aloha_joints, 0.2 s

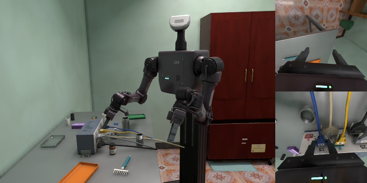R joints -4 30 -15 119 -2 -93 68, 462 -285 102, 36 -35 -86, 68 73 -1, 40. L joints 0 -8 16 128 -26 -92 -42, 492 282 195, 56 7 -83, 62 63 47, 81. Torso joints 775. Base. Camera 1142 809 566, -65 -73 -19, -74 67 -3
[-0.006, -0.137, 0.283, 2.233, -0.460, -1.604, -0.742, 0.74, -0.074, 0.522, -0.268, 2.077, -0.039, -1.622, 1.182, 0.36, 0.775, 0.000, 0.000, 0.000]

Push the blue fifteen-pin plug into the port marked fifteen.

[-0.003, -0.125, 0.271, 2.226, -0.459, -1.603, -0.729, 0.74, -0.056, 0.541, -0.262, 2.052, -0.039, -1.588, 1.184, 0.27, 0.775, 0.000, 0.000, 0.000]
